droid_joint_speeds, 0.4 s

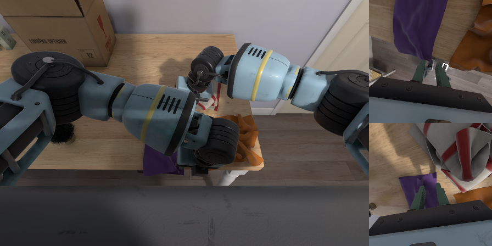R joints 95 15 -90 74 -101 64 -122, 559 -1 817, 8 29 -95, 2 -96 -29, 27. L joints 102 0 -108 103 75 -92 108, 337 -10 818, 9 28 -96, 2 -96 -28, 26. Torso joints 439. Base. Head 0 58. Camera 164 0 1336, 53 0 -85, 0 -100 0

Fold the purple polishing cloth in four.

[0.20, 0.04, -0.02, 0.23, 0.00, 0.27, 0.23, 0.73, 0.10, 0.22, 0.20, 0.42, 0.00, 0.05, 0.13, 0.72, 0.000, 0.000, 0.000, 0.000, 0.00, 0.00]
